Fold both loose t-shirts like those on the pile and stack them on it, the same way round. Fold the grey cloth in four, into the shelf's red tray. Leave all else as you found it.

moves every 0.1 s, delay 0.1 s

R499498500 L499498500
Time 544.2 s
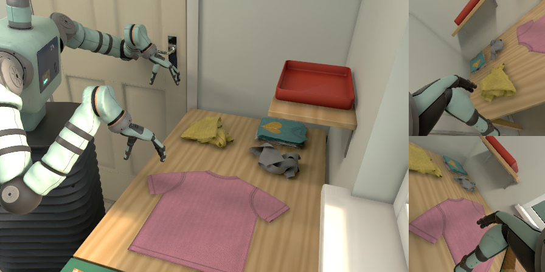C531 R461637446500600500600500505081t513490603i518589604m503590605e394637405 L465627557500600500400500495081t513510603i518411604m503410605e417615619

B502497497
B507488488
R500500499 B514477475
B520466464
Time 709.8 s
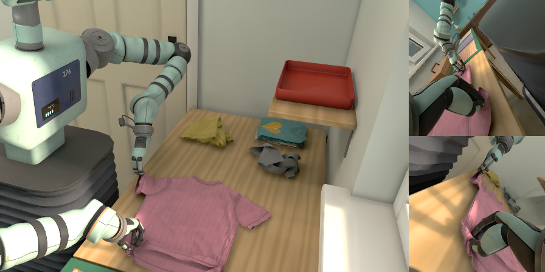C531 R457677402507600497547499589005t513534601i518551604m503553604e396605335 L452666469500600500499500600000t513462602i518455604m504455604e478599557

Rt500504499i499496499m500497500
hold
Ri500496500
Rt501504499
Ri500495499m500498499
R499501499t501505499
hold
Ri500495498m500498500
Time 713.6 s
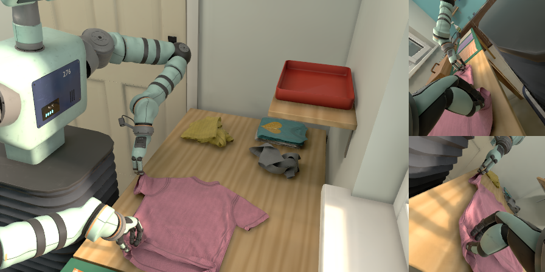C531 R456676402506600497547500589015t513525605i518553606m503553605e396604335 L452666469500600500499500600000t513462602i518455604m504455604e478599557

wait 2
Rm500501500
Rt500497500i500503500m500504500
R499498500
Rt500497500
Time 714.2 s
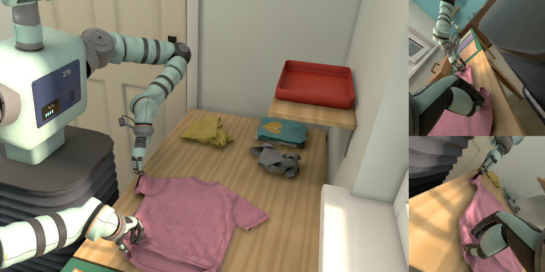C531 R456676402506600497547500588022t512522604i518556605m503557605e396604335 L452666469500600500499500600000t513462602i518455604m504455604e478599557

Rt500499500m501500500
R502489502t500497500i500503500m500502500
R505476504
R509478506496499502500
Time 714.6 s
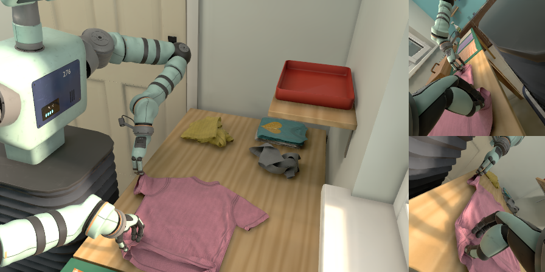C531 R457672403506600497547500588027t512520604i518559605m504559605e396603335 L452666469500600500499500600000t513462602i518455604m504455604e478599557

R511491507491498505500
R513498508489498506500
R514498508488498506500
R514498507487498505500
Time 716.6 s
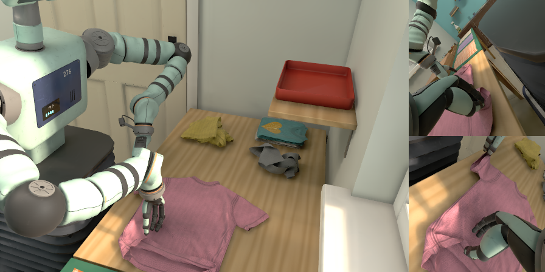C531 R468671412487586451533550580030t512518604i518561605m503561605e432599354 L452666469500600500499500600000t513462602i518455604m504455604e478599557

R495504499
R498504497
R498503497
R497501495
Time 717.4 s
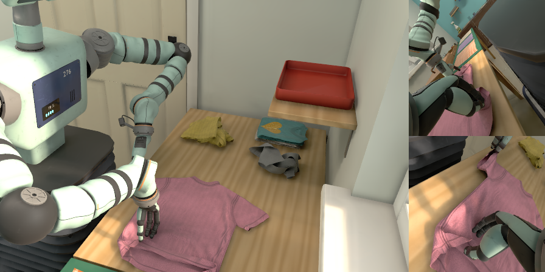C531 R465674409487586451534550580030t512518604i518561605m503561605e429601352 L452666469500600500499500600000t513462602i518455604m504455604e478599557

R496499492
R497499492
R496499492
R496499492
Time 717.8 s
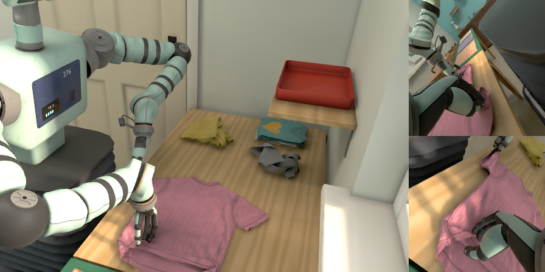C531 R464674405487586451534550580030t512518604i518561605m503561605e427600349 L452666469500600500499500600000t513462602i518455604m504455604e478599557

R497498493t501502500i500497500m500498500
R498499497t501505499i499497499
Rt500503500i500498500m500498500
R500499501t500501500i500499500
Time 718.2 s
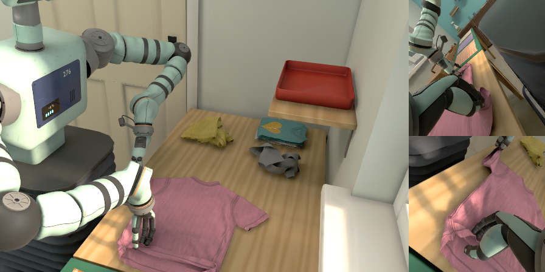C531 R463674403487586451534550580025t513521604i518558605m503559605e425599348 L452666469500600500499500600000t513462602i518455604m504455604e478599557

R500499502t500504499i500497499m500498499
R499499502t500503500i500496500m500495500
R499499502i500496500
R500500502t500502501m500496501
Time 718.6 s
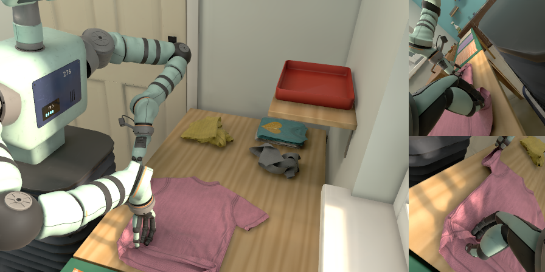C531 R463674403487586451533550580019t513524604i518555605m503556605e425600348 L452666469500600500499500600000t513462602i518455604m504455604e478599557

R500500502t500502500i500496500m500495500
Rt500503500i500496500m500495500
R500499502t500504500i500496500m500494499
Ri500496500m500495500
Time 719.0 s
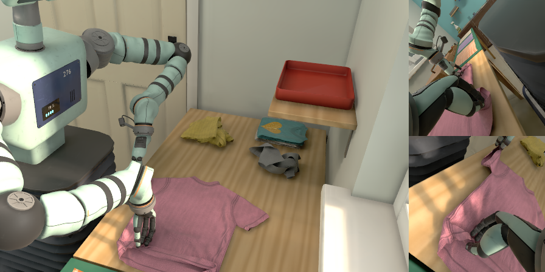C531 R463675404487586451533550580012t513526604i518551605m503550605e426600349 L452666469500600500499500600000t513462602i518455604m504455604e478599557

R499499501t500504500i500496500m500495500
R499499501t500504500i500496500m500495500
Rt500504500i500495500m500495500
Rt500504500i500495500m500495500
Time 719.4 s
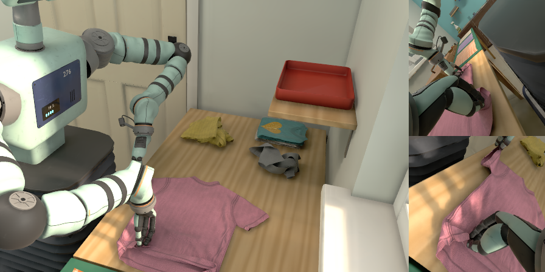C531 R463675405487586451533550580002t513530604i518547605m503544605e426600349 L452666469500600500499500600000t513462602i518455604m504455604e478599557

Rt500504500i500495500m500495500
R498495498t500504500i500495499m500495500
R497492495t500504500i500495498
R496491495t500505500
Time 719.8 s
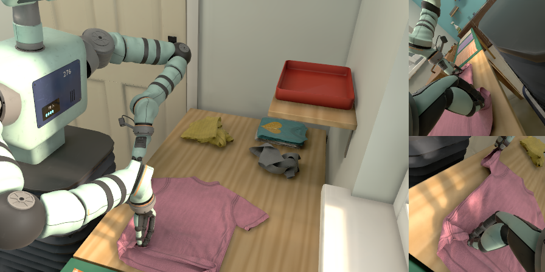C531 R463674404487586451534550580000t513533605i518542605m503539606e426600349 L452666469500600500499500600000t513462602i518455604m504455604e478599557

R496491495t500506499
R496491495t500507499i499497499
R496491495t500507499
hold
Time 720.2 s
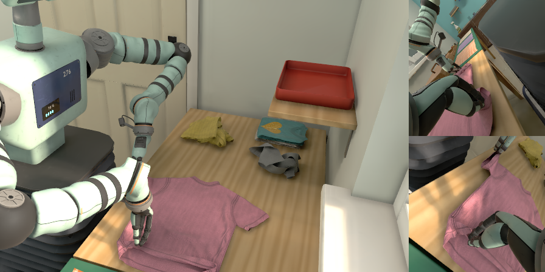C531 R462671402487586451533550580000t513535606i518542605m503539606e424597346 L452666469500600500499500600000t513462602i518455604m504455604e478599557

Ri499498499
Rt501512497i499494498m501496498
Rt500502499i500499500m500503499
Rt500501499
hold
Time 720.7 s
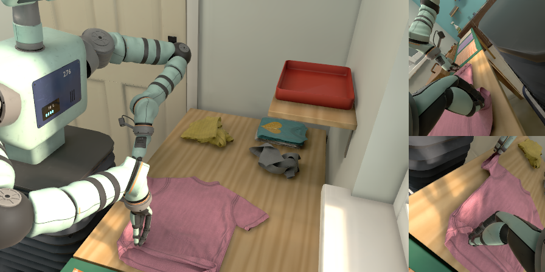C531 R462670401487586451533550580000t513537605i518544606m503539606e423596346 L452666469500600500499500600000t513462602i518455604m504455604e478599557

hold
R498498500502505499500
R497498500505511497500t500501500m500501500
R496498500506513496500t500495499i500505500m500506500
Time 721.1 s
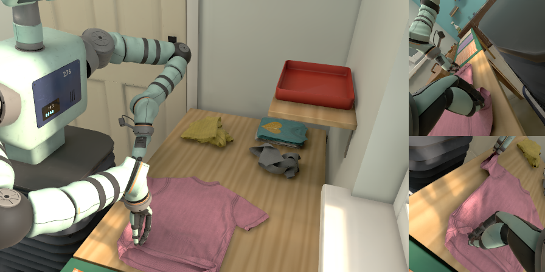C531 R461670401486587453536549579000t512535605i518544606m503542605e423596345 L452666469500600500499500600000t513462602i518455604m504455604e478599557

R495498500505513497500t500499499i499500499m500502499
R495499500505513497500t500495499i500506500m500506500
R496499500505513497500t500499500i500503500m500501500
R496498500505513497500t500495500i500509500m500506500
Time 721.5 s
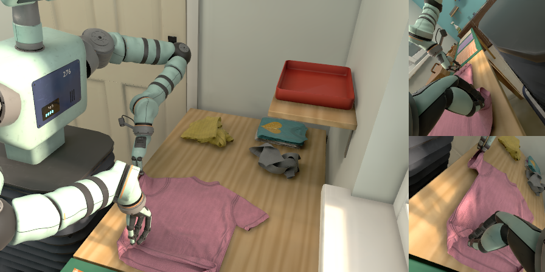C531 R460670401482591463554540574000t512533604i517543606m503545605e417597342 L452666469500600500499500600000t513462602i518455604m504455604e478599557

R496498500505513497500t500499500i500506500m500501500
R496499500505513496500t501494500i500508499m500506500
R496499500505513496500t501499500i500502499m500501500
R495499500505513497500t500494500i500506500m500506500
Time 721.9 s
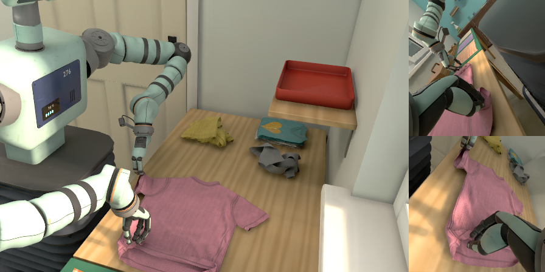C531 R458670402480595475570532564008t512529604i518549606m503550605e412598339 L452666469500600500499500600000t513462602i518455604m504455604e478599557

R495498500505513497500t500498500i500502500m500502500
R496498500505513497500t500493500i500507500m500507500
R496499500505513497500
R495500500504513495500
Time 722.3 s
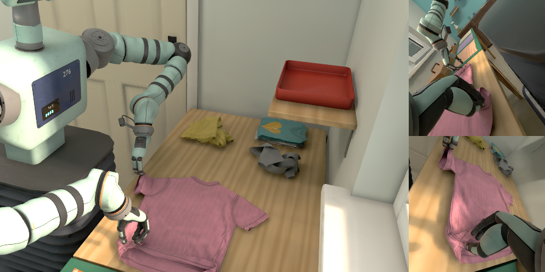C531 R457670402481597486583524550017t513525605i518554605m503554605e406600337 L452666469500600500499500600000t513462602i518455604m504455604e478599557

R495501501502513494500i500502500
R495502502501514495500
R495502502501514495500
R496502502501513494500
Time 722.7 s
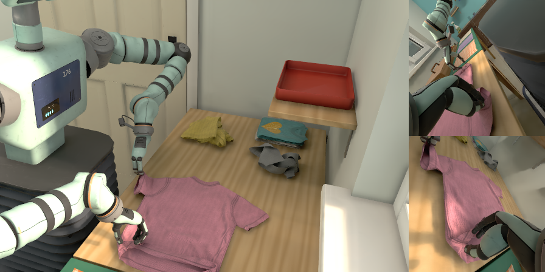C531 R455671402486599494593515532025t513521604i518558605m503558605e401604336 L452666469500600500499500600000t513462602i518455604m504455604e478599557

R495502502501513494500
R495502502501513495500
R495502502501513495500
R495502502501513494500
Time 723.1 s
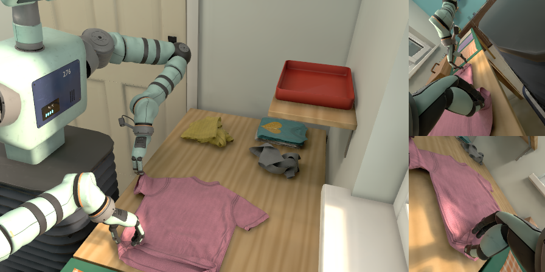C531 R454672403493600498599507513025t513521604i518558605m503559605e397611337 L452666469500600500499500600000t513462602i518455604m504455604e478599557

R495503501500513495500e494515505
R497505501500508497500
R499506501
R499508501
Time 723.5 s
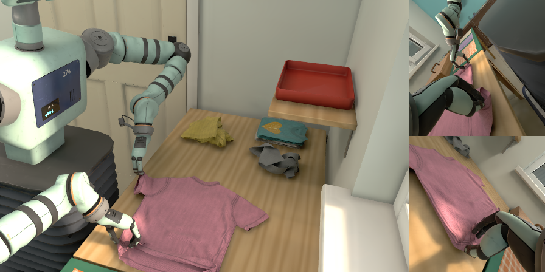C531 R452674404500600500600500495025t513521604i518558605m503559605e394617340 L452666469500600500499500600000t513462602i518455604m504455604e478599557

R499507501
R499503500
R498501500
hold
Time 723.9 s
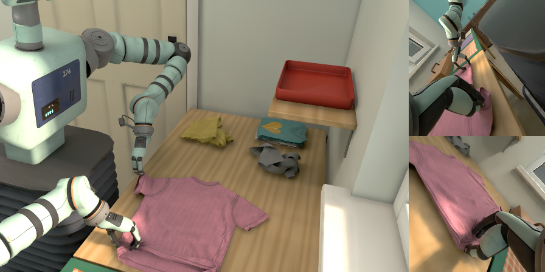C531 R452677404501600500600500495025t513521604i517558605m503559605e393619340 L452666469500600500499500600000t513462602i518455604m504455604e478599557

hold
R500501500t500501500i500498500m501498500
Rt500505499m501499500
R500501500t501510498i500495499m500497499
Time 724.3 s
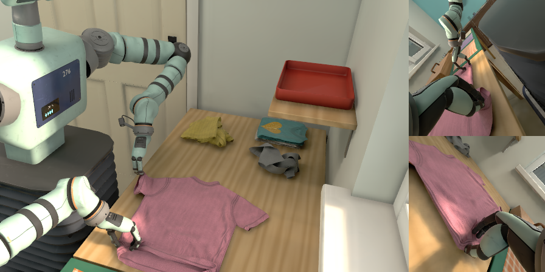C531 R453677404501600500600499495024t513521604i517557605m503558605e393619340 L452666469500600500499500600000t513462602i518455604m504455604e478599557

R501501500t501514496i500492498m500496499
hold
R500501499t501508498
R500500499i500496499m500498499
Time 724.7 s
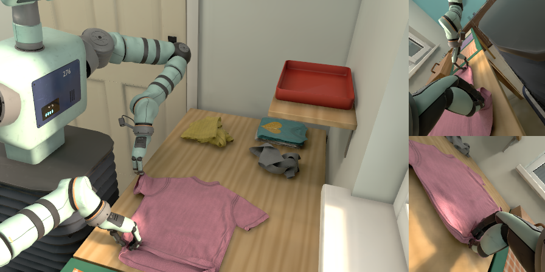C531 R453677404501600500600499495007t514533601i517552603m504554604e394619340 L452666469500600500499500600000t513462602i518455604m504455604e478599557

R501500499t500503500m500499500
Rt500503500i500497500m500498500
R501500500t500503499i500497500
Rt500504499i500497500m500498500
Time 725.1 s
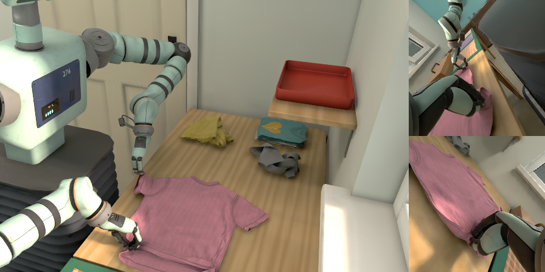C531 R454677404500600500600500495002t514535602i518549603m504552604e394619340 L452666469500600500499500600000t513462602i518455604m504455604e478599557

R501500499i500497500m500498500
Rt500504499m500498500
R501500500t500505499i500497499m500498500
Ri500497499m500498500
